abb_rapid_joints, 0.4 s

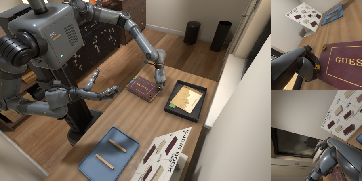R joints -33 23 7 134 -89 33 -127, 429 -171 364, 41 89 21, 87 -32 -38, 96, tips 17 -13 122, 29 106 123, 6 107 125, -18 107 121. L joints 52 50 -71 82 94 -38 -37, 608 150 46, 0 2 -100, -41 91 2, 13, tips 17 -34 122, 25 -64 124, 6 -63 124, -13 -42 56. Torso joints 743. Camera 717 -585 812, -24 64 -73, 95 30 -5
T_ROB_R: MoveAbsJ [-33.0,22.6,7.5,134.0,-89.1,32.9,-127.4], vmax, fine, tool0;
T_ROB_R: g_MoveTo 96.0;
T_ROB_R: Set_thumb [16.8,-12.7,121.9];
T_ROB_R: Set_index [29.1,106.0,123.5];
T_ROB_R: Set_middle [5.6,107.0,124.6];
T_ROB_R: Set_ring [-18.0,106.8,121.1];
T_ROB_L: MoveAbsJ [51.7,50.2,-71.0,81.7,93.7,-38.4,-37.0], vmax, fine, tool0;
T_ROB_L: g_MoveTo 13.2;
T_ROB_L: Set_thumb [17.0,-33.8,122.3];
T_ROB_L: Set_index [25.1,-64.0,124.2];
T_ROB_L: Set_middle [5.6,-63.1,123.8];
T_ROB_L: Set_ring [-13.5,-41.9,56.4];
Set_torso [743.2];

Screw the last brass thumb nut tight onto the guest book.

T_ROB_R: MoveAbsJ [-33.0,22.6,7.5,133.9,-88.9,33.0,-127.5], vmax, fine, tool0;
T_ROB_L: MoveAbsJ [57.5,33.7,-62.6,51.5,108.6,-71.0,-90.8], vmax, fine, tool0;
T_ROB_L: g_MoveTo 0.0;
T_ROB_L: Set_thumb [21.0,-60.8,110.3];
T_ROB_L: Set_index [24.1,-48.0,118.2];
T_ROB_L: Set_middle [5.6,-49.0,117.8];
T_ROB_L: Set_ring [-13.5,-42.9,56.4];
